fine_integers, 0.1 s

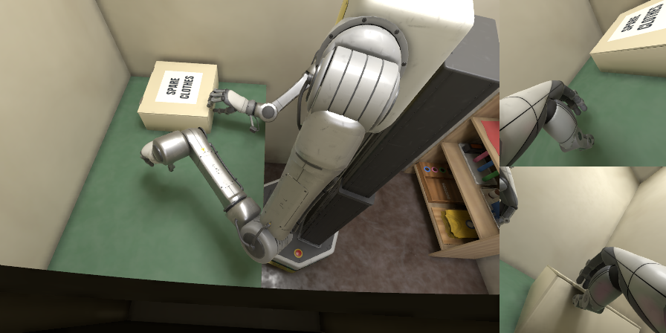R 507 -60 897, 84 13 -53, 52 8 85, 19, tips 15 29 135, 24 65 134, 6 63 132, -11 73 131. L 538 254 900, 0 0 -100, -98 17 0, 48, tips 13 -18 134, 25 -83 135, 6 -83 135, -11 -84 131. Base. Camera 112 554 1654, 17 -47 -87, -92 -39 3
50694,-5957,89733,15030,17424,9684,1885,1496,2894,13456,2413,6529,13393,642,6268,13231,-1126,7297,13122,53797,25376,90038,-20186,24044,-65,4833,1328,-1836,13415,2500,-8263,13536,623,-8315,13518,-1132,-8362,13102,0,0,0

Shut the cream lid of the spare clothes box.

50572,-6014,90003,15034,17421,9689,2347,1507,2901,13455,2513,7129,13493,642,6968,13431,-1126,7304,13067,53842,25370,90008,-20187,24048,-72,4877,1279,-1783,13451,2457,-8274,13571,596,-8375,13567,-1136,-8367,13099,-19,-10,-2
